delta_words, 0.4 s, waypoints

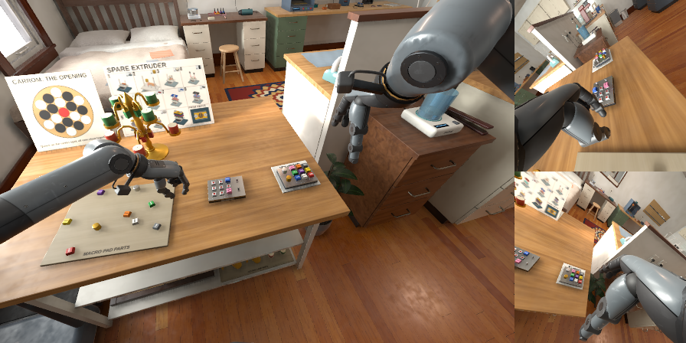R 183 262 351, 0 100 0, 7 0 100, 96, tips 17 -13 122, 29 106 124, 6 107 125, -18 107 121. L -248 516 410, 4 100 0, -83 3 -55, 9, tips 17 -29 124, 25 -64 125, 6 -44 75, -13 -40 67. Camera 1404, 0 72 69, 100 0 0

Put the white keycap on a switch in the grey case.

R right 0 tipaway 0 L left 136 down 32 near 53 ccw 4 open 1t500500500i500500500m500500500r500500499
